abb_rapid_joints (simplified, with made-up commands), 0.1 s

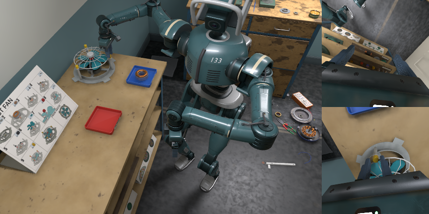R joints 90 123 -90 107 -90 90 -132, 183 -604 127, 0 -1 -100, 90 44 0, 26. L joints 95 32 -92 106 -85 89 -157, 425 94 146, -1 0 -100, 78 63 -1, 110. Torso joints 419. Base. Camera 910 463 1065, -49 -45 -75, -66 75 -2
T_ROB_R: MoveAbsJ [89.9,122.6,-89.6,106.6,-90.1,89.9,-132.2], v10, fine, tool0;
T_ROB_R: g_MoveTo 26.4;
T_ROB_L: MoveAbsJ [95.0,31.9,-92.3,105.8,-85.5,89.3,-157.3], v10, fine, tool0;
T_ROB_L: g_MoveTo 110.0;
Set_torso [418.7];
Set_base [0.0,0.0,0.0];

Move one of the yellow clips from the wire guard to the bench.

T_ROB_R: MoveAbsJ [91.0,122.7,-91.6,106.7,-91.0,89.1,-132.2], v80, fine, tool0;
T_ROB_L: MoveAbsJ [94.9,32.0,-92.2,105.8,-85.6,89.3,-157.3], v20, fine, tool0;
